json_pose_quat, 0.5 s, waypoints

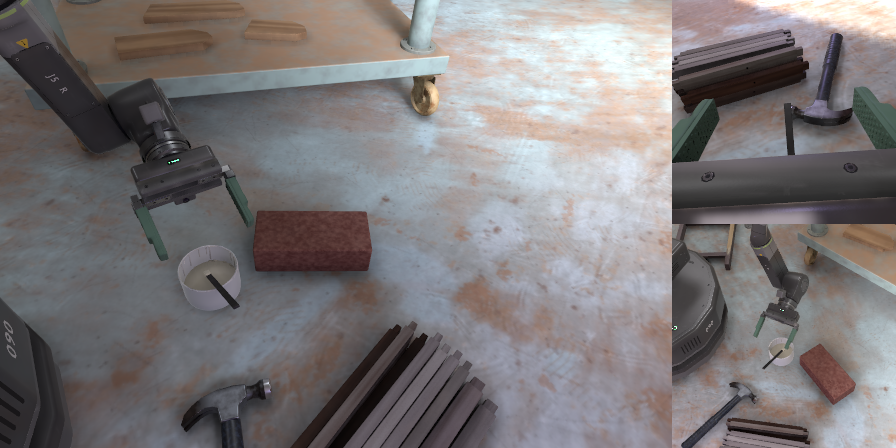R 37 -511 206, -94 0 -33, 0 100 0, 110. Camera -356 -434 627, 55 -41 -73, -55 -84 6
{"arm": {"position": [0.037, -0.511, 0.206], "rotation": [0.578, -0.001, -0.816, 0.002], "gripper": 0.110}}

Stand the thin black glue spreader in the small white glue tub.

{"arm": {"position": [0.049, -0.511, 0.230], "rotation": [0.579, -0.002, -0.815, 0.000]}}
